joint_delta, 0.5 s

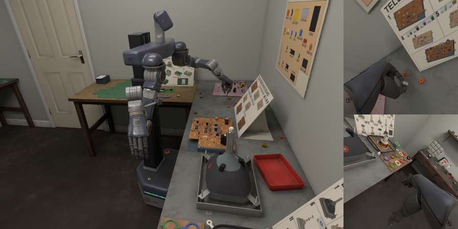R joints 96 37 -19 111 23 -109 -2, 201 -601 919, 0 0 -100, 50 -86 0, 96, tips 15 -12 123, 21 106 124, 4 106 125, -13 107 122, -28 104 102. L joints 81 72 -96 126 37 -81 67, 418 300 856, 1 1 -100, -93 -37 -1, 4, tips 16 -33 124, 16 -58 125, 7 -45 62, -10 -43 56, -22 -42 51. Torso joints 497. Base. Camera 607 -1210 1443, -36 81 -46, 93 37 -6

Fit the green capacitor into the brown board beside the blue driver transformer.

R500499500500500501499500 L394521479522583637303496t502488497i502511496m500500500r500500500l501501501 B500500500
